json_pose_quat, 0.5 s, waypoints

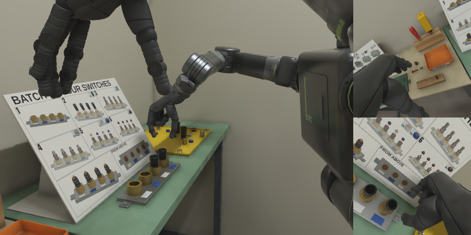R 482 -149 104, 0 0 -100, 99 -13 0, 24, tips 15 19 124, 15 75 126, 6 43 74, -10 40 66, -21 40 59. L 439 370 310, 0 0 -100, -100 0 0, 96, tips 15 12 123, 21 -106 124, 4 -106 125, -13 -107 122, -28 -104 102. Base. Camera 324 672 343, 13 -97 -22, -99 -13 -2
{"right": {"position": [0.482, -0.149, 0.104], "rotation": [0.001, 0.753, 0.658, 0.002], "gripper": 0.024, "thumb": [0.015, 0.019, 0.124], "index": [0.015, 0.075, 0.126], "middle": [0.006, 0.043, 0.074], "ring": [-0.010, 0.040, 0.066], "little": [-0.021, 0.040, 0.059]}, "left": {"position": [0.439, 0.370, 0.310], "rotation": [0.002, 0.707, -0.707, 0.000], "gripper": 0.096, "thumb": [0.015, 0.012, 0.123], "index": [0.021, -0.106, 0.124], "middle": [0.004, -0.106, 0.125], "ring": [-0.013, -0.107, 0.122], "little": [-0.028, -0.104, 0.102]}, "base": [0.000, 0.000, 0.000]}

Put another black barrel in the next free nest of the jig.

{"right": {"position": [0.457, -0.339, 0.104], "rotation": [0.000, 0.833, 0.553, 0.003], "index": [0.015, 0.074, 0.126], "little": [-0.021, 0.039, 0.059]}, "left": {"position": [0.439, 0.370, 0.311], "rotation": [0.001, 0.707, -0.707, 0.000]}, "base": [0.000, 0.000, 0.001]}
